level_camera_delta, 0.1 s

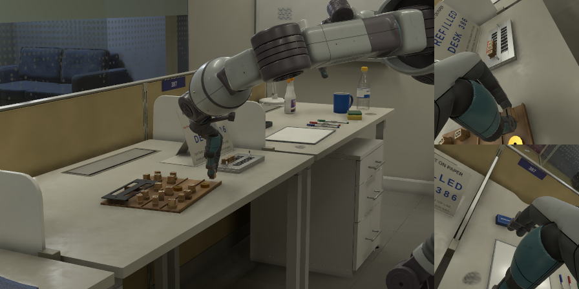R 331 268 2579, 0 100 0, -81 0 59, 119, tips 21 -14 152, 30 130 154, 6 130 155. L -17 503 2051, -2 100 0, -19 0 -98, 3, tips 21 -41 153, 24 -74 155, 9 -55 79. Base. Camera 555, 0 20 98, 100 0 0

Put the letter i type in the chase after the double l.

R500500500i500500500 L505476519499493499497t502486496i502514495m500500500 B500500500
